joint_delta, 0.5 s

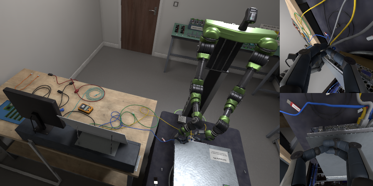R joints -2 36 57 -40 -81 -83, 741 -263 934, 26 3 -96, -5 100 1, 0, tips 0 -2 126, 12 1 126, -12 2 129. L joints -22 31 59 11 -62 -90, 652 -146 929, 4 -84 -54, 52 48 -71, 0, tips 0 6 145, 12 -5 146, -12 -4 146. Torso joints 704. Base. Camera 1466 -524 2107, -70 -11 -70, -24 97 8

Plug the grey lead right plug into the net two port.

R501496495500506504500t500505497i500497501m500496497 L503498507504495498500t500479488i500516492m500518492 B500500500
